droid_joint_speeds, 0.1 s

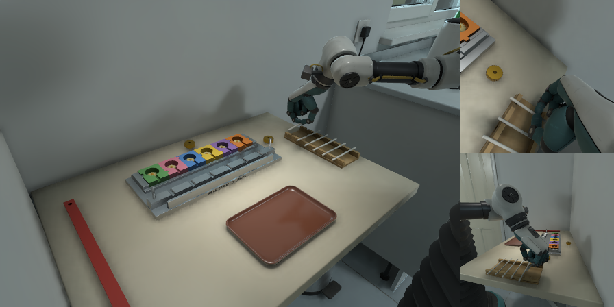R joints -8 42 102 20 -76 56, 373 -473 41, -14 14 -98, 70 -69 -19, 0, tips 18 37 106, 19 52 107, 6 44 66, -9 40 59, -21 40 53. Torso joints 426. Base. Camera 508 326 425, 8 -84 -53, -99 -10 2

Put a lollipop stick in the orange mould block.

[0.03, 0.24, 0.29, 0.38, 0.14, -0.53, 1.00, 0.000, 0.000, 0.000, 0.010, -0.011, 0.004, 0.000, 0.010, -0.004, 0.000, 0.000, 0.000, 0.000, 0.000, 0.000, 0.000, 0.000, 0.000, 0.00]
